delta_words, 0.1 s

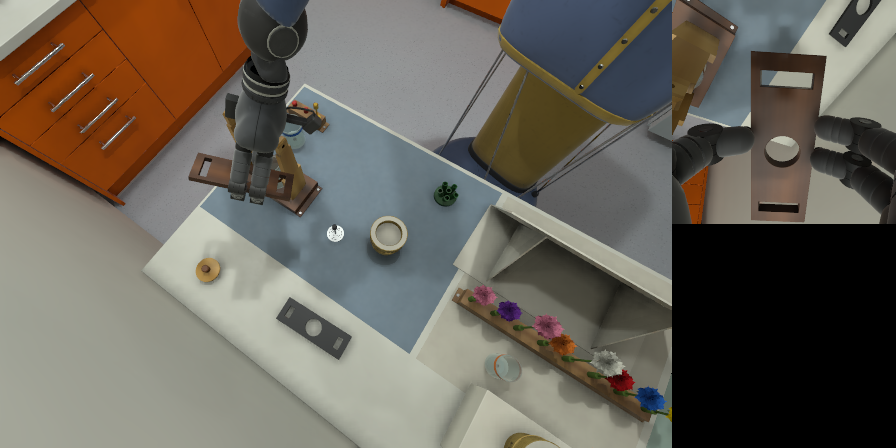R -167 504 265, -33 91 -25, -3 -27 -96, 48, tips 0 -36 161, 15 34 161, -15 34 161. Base. Camera 782, -4 94 33, 100 4 0

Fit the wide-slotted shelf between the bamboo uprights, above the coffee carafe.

R left 16 up 8 away 20 tipaway 2 cw 8 tipright 7 close 15t500504498i500495499m500496499 B500500500
